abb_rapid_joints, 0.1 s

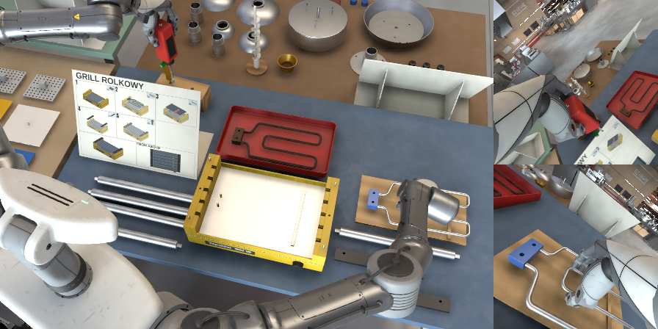R joints 67 52 -88 54 112 -28 -16, 806 -421 37, 0 4 -100, 94 35 1, 52, tips 13 16 134, 25 84 136, 7 85 135, -11 85 131. L joints 112 83 -90 116 85 -69 60, 643 297 479, 0 0 -100, -100 0 0, 36, tips 14 -24 134, 26 -75 135, 7 -76 135, -11 -47 60. Torso joints 758. Base. Camera 20 -416 1280, 43 33 -84, 56 -83 -4
T_ROB_R: MoveAbsJ [67.0,51.9,-87.9,53.6,111.8,-28.0,-16.0], vmax, fine, tool0;
T_ROB_R: g_MoveTo 52.1;
T_ROB_R: Set_thumb [12.9,16.0,134.1];
T_ROB_R: Set_index [25.2,83.9,135.9];
T_ROB_R: Set_middle [6.5,84.6,135.3];
T_ROB_R: Set_ring [-11.4,85.1,131.3];
T_ROB_L: MoveAbsJ [111.5,82.7,-90.0,116.2,85.4,-68.8,60.2], vmax, fine, tool0;
T_ROB_L: g_MoveTo 35.7;
T_ROB_L: Set_thumb [14.2,-23.7,133.9];
T_ROB_L: Set_index [25.7,-75.4,135.3];
T_ROB_L: Set_middle [6.6,-75.8,135.1];
T_ROB_L: Set_ring [-10.7,-47.1,60.2];
Set_torso [757.5];
Set_base [0.0,0.0,0.0];

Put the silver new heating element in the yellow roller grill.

T_ROB_R: MoveAbsJ [67.1,52.2,-88.3,54.2,111.6,-27.7,-15.4], vmax, fine, tool0;
T_ROB_R: g_MoveTo 36.6;
T_ROB_R: Set_thumb [13.9,40.0,129.1];
T_ROB_R: Set_index [24.1,70.1,133.5];
T_ROB_R: Set_middle [6.5,77.7,134.3];
T_ROB_R: Set_ring [-11.4,83.0,131.0];
T_ROB_L: MoveAbsJ [111.6,82.7,-90.0,116.2,85.4,-68.9,60.2], vmax, fine, tool0;
T_ROB_L: g_MoveTo 20.8;
T_ROB_L: Set_thumb [19.2,-60.7,120.9];
T_ROB_L: Set_index [23.3,-58.3,130.3];
T_ROB_L: Set_middle [6.3,-56.8,127.1];
T_ROB_L: Set_ring [-11.1,-46.4,60.3];
Set_base [0.1,-0.1,0.0];
